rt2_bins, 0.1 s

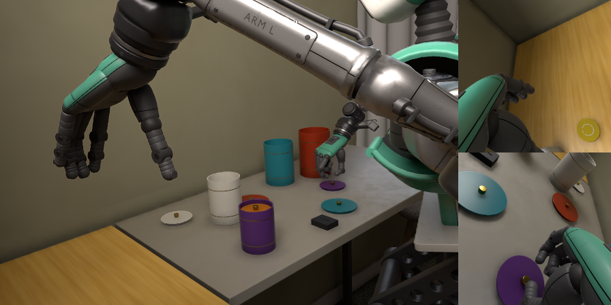R 355 -404 31, 3 4 -100, 55 83 5, 14, tips 18 26 106, 17 68 108, 6 43 74, -10 40 66, -22 39 59. L 355 496 346, -1 -1 -100, -100 -1 1, 96, tips 15 12 123, 21 -106 124, 4 -106 125, -13 -107 122, -28 -104 102. Base. Camera 23 850 477, 47 -85 -26, -88 -46 -8

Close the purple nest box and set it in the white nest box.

0 128 127 122 128 128 128 236 128 128 128 128 128 128 128 128 128 128 128 128 128 128 128 128 128 128 128 128 128 0 128 128 128 128 128 128 128 128 128 128 128 128 128 128 128 128 128 128
